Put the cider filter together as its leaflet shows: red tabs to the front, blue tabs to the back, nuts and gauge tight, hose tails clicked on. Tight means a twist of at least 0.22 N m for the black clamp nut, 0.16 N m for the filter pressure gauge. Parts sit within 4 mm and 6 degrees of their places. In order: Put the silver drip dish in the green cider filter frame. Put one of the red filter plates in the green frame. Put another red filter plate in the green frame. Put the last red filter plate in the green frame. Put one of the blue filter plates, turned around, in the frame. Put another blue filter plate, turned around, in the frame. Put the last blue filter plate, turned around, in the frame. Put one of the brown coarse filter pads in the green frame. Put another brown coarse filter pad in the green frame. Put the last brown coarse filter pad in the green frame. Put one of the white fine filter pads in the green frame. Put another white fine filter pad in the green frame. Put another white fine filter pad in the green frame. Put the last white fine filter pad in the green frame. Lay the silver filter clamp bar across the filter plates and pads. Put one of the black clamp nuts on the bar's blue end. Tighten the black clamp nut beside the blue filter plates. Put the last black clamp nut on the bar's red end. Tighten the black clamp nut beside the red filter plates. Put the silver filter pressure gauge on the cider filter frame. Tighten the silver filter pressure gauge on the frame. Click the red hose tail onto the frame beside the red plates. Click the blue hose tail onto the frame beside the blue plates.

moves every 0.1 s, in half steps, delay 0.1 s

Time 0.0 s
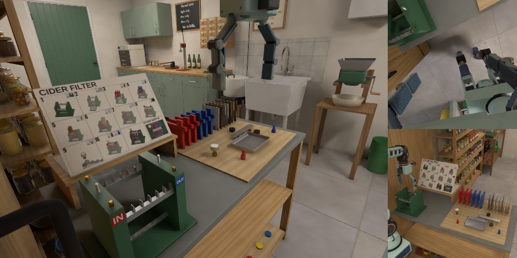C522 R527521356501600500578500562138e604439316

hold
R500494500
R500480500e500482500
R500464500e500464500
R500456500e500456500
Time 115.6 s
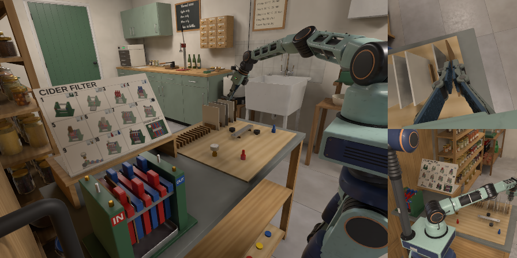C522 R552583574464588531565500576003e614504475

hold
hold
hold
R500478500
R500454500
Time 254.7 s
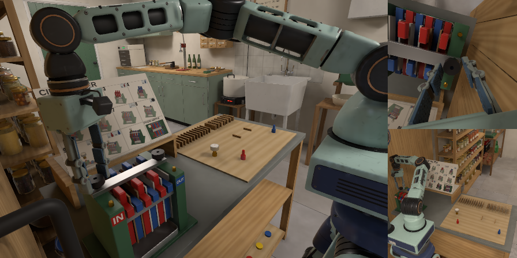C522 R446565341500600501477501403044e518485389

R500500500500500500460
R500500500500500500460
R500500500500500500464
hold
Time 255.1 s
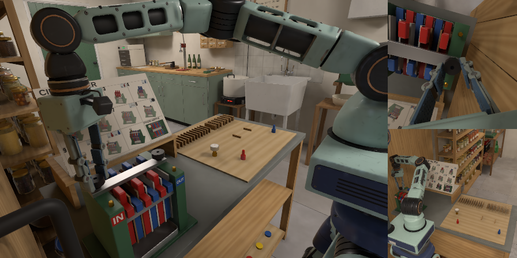C522 R446565342500600501477501403033e518485389

hold
R499500497500526500500
R499500497500570500500
R499500497500602500500e505486491
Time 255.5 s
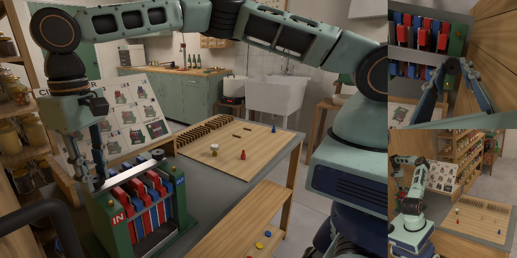C522 R446565342501600501454501411033e518484388

R499500497500610500500
R499500497500612500500
R499500497500614500500e504480487
R499500497500614500500
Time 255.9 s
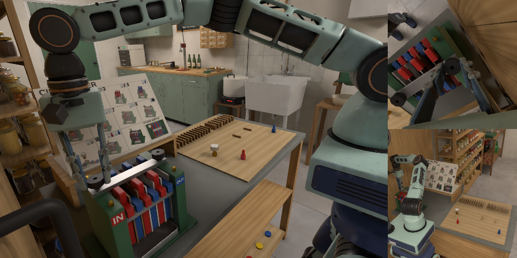C522 R446565342501600501403501475033e519480386

R499500497502612501500e504482487
R499500497502612501500
R499500497499614502500
R499500497499612502500
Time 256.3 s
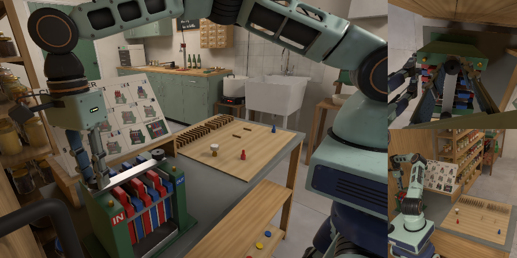C522 R446565342501600500417501555033e520476383

R499500497502614501500e506482481
R499500497502612501500
R499500497502612501500
R499500497502612501500
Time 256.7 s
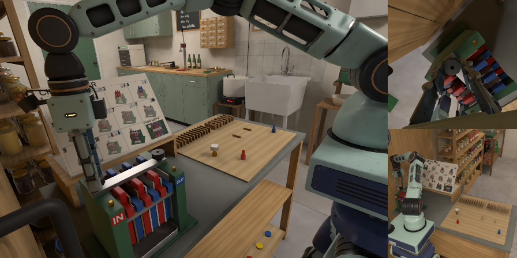C522 R446565342501600500487500599033e521472378

R499500497502610501500e507482479
R499500497502612501500
R499500497502614501500
R499500497502612501500
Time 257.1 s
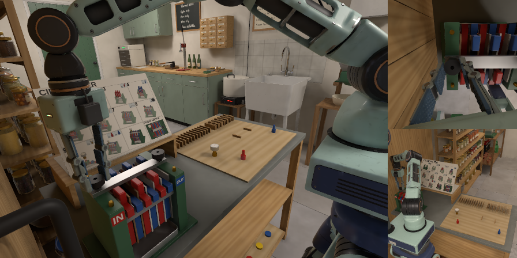C522 R446565342501600500566499575033e522468373

R499500497500610500500e505486477
R499500497500612500500
R499500497500612500500
R499500497502614501500e506488475
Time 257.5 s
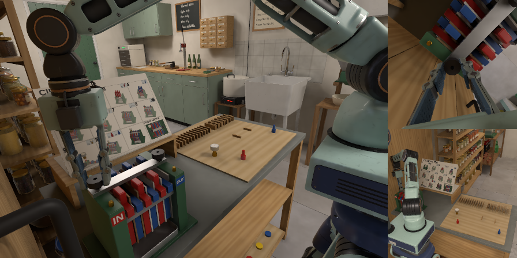C522 R446565342501600500600499501033e524465367

R499500497502612501500
R499500497499612502500
R499500497501612503500
R499500497502588501500
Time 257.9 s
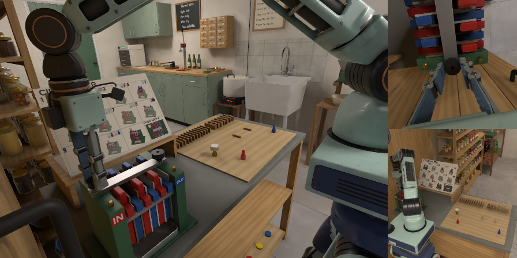C522 R446565342500600500567500426033e525462362

R499500497500542500500
hold
hold
R501500498500498500511
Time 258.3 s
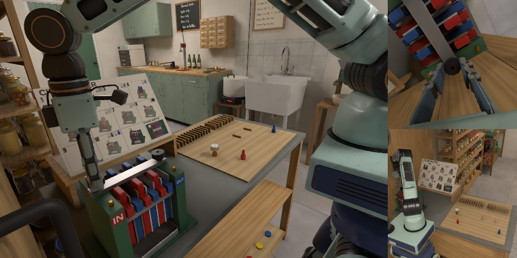C522 R446565342501600500551500414033e525462360

hold
hold
hold
R500500500502492501500
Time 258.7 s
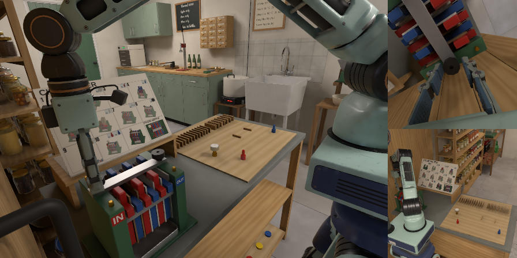C522 R446565341501600500552500415044e525462360

R500500500500454500500
R500502500500412500500e497508529
R499502504500392500500
R499502502500386500500
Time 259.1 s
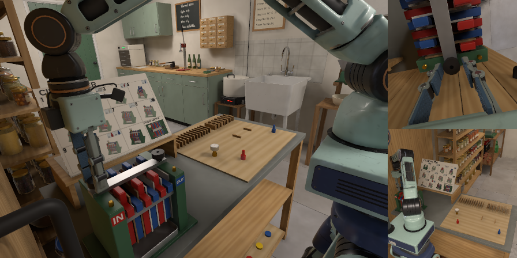C522 R446565341500600501589500455044e524463364

R500500500500388500500
R501500498501388498500
R500500500499388497500e492518531
R500500500498388499500
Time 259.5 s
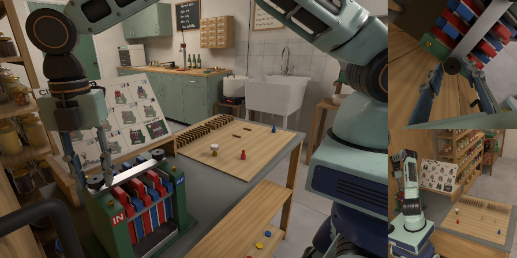C522 R446565341501600500593499537044e523466370

R499500502500390500500
R500500500500390500500e494518525
R498500499500390500500
R499500502501390498500
